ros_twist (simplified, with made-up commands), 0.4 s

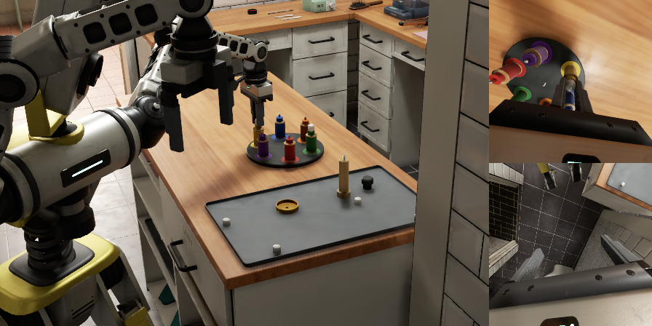R 404 1 431, 0 0 -100, 0 100 0, 110. L -42 743 90, 1 2 -100, -90 44 0, 16. Base. Camera 1071 -747 848, -56 71 -43, 80 60 -5

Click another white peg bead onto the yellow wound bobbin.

right_twist: {linear: {x: 0.000, y: 0.000, z: 0.000}, angular: {x: 0.00, y: 0.00, z: 0.00}}
right_gripper: {position: 0.110}
left_twist: {linear: {x: 0.001, y: 0.000, z: 0.043}, angular: {x: 0.00, y: 0.00, z: 0.00}}
left_gripper: {position: 0.000}
cmd_vel: {linear: {x: 0.000, y: 0.000}, angular: {z: 0.000}}
